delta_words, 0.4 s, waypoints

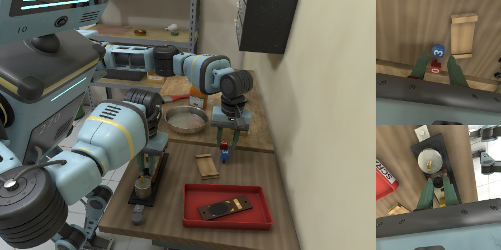R -97 492 521, -1 100 0, -97 -1 26, 20. L 146 479 632, 0 100 0, -99 0 13, 39. Base. Camera 563, 2 55 84, 100 -4 0

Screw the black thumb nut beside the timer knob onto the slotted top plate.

R cw 47 close 4 L right 0
